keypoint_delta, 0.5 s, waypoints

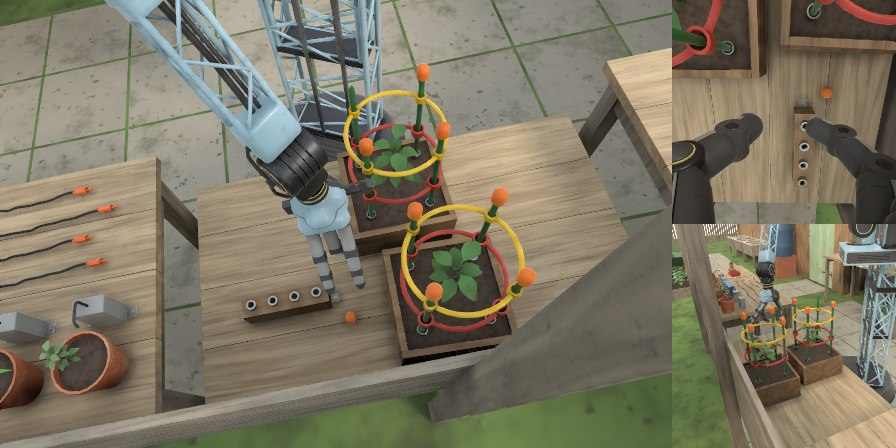R -89 842 381, 14 99 3, 13 1 -99, 40, tips 0 -32 176, 30 124 157, 0 31 178, -30 122 159. Base. Camera 1158, -10 90 42, 99 11 0

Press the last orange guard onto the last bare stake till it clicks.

R464682428575486472532484475t500499500i500500500m500500500r500504497 B500500500
